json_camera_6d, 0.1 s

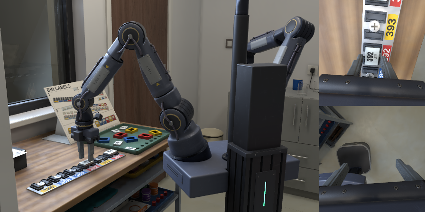R 433 -61 1651, 0 98 22, 94 -7 34, 110. L -288 200 1283, 0 98 22, 83 12 -55, 41. Base. Camera 523, 0 -98 -22
{"right": {"position": [0.433, -0.061, 1.651], "rotation": [-0.345, -0.204, 0.916, 0.939, -0.072, 0.337], "gripper": 0.110}, "left": {"position": [-0.288, 0.200, 1.283], "rotation": [0.559, -0.181, 0.809, 0.829, 0.124, -0.545], "gripper": 0.041}, "base": [0.000, 0.000, 0.000]}

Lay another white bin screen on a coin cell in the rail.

{"right": {"position": [0.433, -0.061, 1.651], "rotation": [-0.345, -0.205, 0.916, 0.939, -0.072, 0.337], "gripper": 0.110}, "left": {"position": [-0.281, 0.180, 1.301], "rotation": [0.530, -0.185, 0.828, 0.848, 0.117, -0.517], "gripper": 0.041}, "base": [0.000, 0.000, 0.000]}
